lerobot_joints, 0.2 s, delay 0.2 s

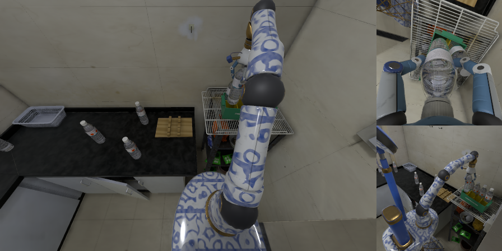R joints 8 35 -7 43 2 102 0, 581 -110 499, 0 -3 -100, 97 -24 1, 54, tips 0 -38 146, 28 23 146, -27 17 147. Torso joints 583. Base. Head 0 52. Camera 16 151 850, 62 0 -78, 0 -100 0
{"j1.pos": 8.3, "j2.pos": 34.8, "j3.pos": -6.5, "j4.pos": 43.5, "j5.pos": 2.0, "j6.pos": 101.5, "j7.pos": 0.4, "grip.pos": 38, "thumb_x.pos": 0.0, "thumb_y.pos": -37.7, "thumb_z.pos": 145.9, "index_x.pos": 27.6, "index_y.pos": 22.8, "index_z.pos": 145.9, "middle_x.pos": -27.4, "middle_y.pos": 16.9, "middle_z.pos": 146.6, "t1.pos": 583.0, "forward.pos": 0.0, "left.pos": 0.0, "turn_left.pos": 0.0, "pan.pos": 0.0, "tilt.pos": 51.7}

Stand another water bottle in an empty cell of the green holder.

{"j1.pos": 8.4, "j2.pos": 33.9, "j3.pos": -6.3, "j4.pos": 48.0, "j5.pos": 2.2, "j6.pos": 97.9, "j7.pos": -0.2, "grip.pos": 28, "thumb_x.pos": 0.0, "thumb_y.pos": -28.8, "thumb_z.pos": 143.5, "index_x.pos": 19.0, "index_y.pos": 16.0, "index_z.pos": 142.9, "middle_x.pos": -19.8, "middle_y.pos": 12.3, "middle_z.pos": 143.8, "t1.pos": 583.2, "forward.pos": 0.0, "left.pos": -0.1, "turn_left.pos": 0.0, "pan.pos": -0.1, "tilt.pos": 51.6}
